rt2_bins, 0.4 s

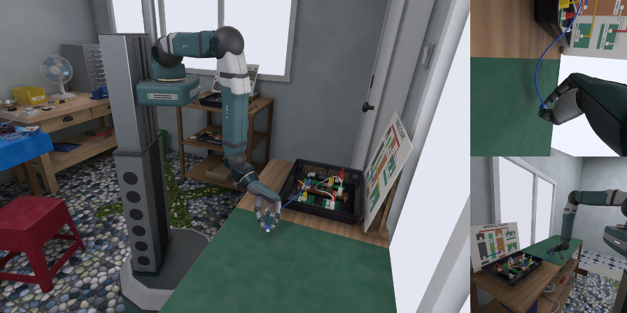R 449 -409 820, 1 -74 -68, 100 0 1, 1, tips 16 35 124, 16 58 125, 6 44 68. Base. Camera 376 -1080 1358, -4 91 -42, 100 6 2

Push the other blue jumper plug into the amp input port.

0 163 191 176 185 123 119 253 128 128 128 128 128 128 128 128 126 128 128 128
